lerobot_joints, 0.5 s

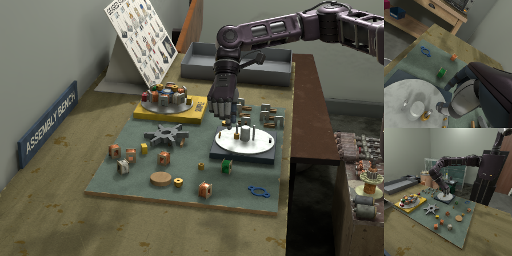R joints 80 63 -91 85 126 -72 -68, 447 -252 90, -18 4 -98, 12 99 2, 14, tips 12 21 104, 13 58 106, 6 36 62, -9 34 55, -18 33 50. Torso joints 678. Base. Camera 245 1136 734, 19 -88 -43, -97 -22 3
{"j1.pos": 80.0, "j2.pos": 63.3, "j3.pos": -91.2, "j4.pos": 84.9, "j5.pos": 126.4, "j6.pos": -72.2, "j7.pos": -68.0, "grip.pos": 17, "thumb_x.pos": 12.4, "thumb_y.pos": 20.7, "thumb_z.pos": 104.3, "index_x.pos": 12.9, "index_y.pos": 57.7, "index_z.pos": 105.7, "middle_x.pos": 5.7, "middle_y.pos": 36.0, "middle_z.pos": 61.8, "ring_x.pos": -8.6, "ring_y.pos": 33.9, "ring_z.pos": 55.5, "little_x.pos": -18.0, "little_y.pos": 32.8, "little_z.pos": 50.2, "t1.pos": 678.4, "forward.pos": 0.0, "left.pos": 0.0, "turn_left.pos": 0.0}

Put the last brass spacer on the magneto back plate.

{"j1.pos": 80.4, "j2.pos": 47.7, "j3.pos": -92.0, "j4.pos": 79.2, "j5.pos": 123.3, "j6.pos": -67.0, "j7.pos": -60.9, "grip.pos": 17, "thumb_x.pos": 12.5, "thumb_y.pos": 20.4, "thumb_z.pos": 104.3, "index_x.pos": 12.9, "index_y.pos": 58.1, "index_z.pos": 105.7, "middle_x.pos": 5.7, "middle_y.pos": 36.1, "middle_z.pos": 62.0, "ring_x.pos": -8.6, "ring_y.pos": 33.9, "ring_z.pos": 55.6, "little_x.pos": -17.8, "little_y.pos": 33.0, "little_z.pos": 50.4, "t1.pos": 680.3, "forward.pos": 0.0, "left.pos": -0.2, "turn_left.pos": 0.0}
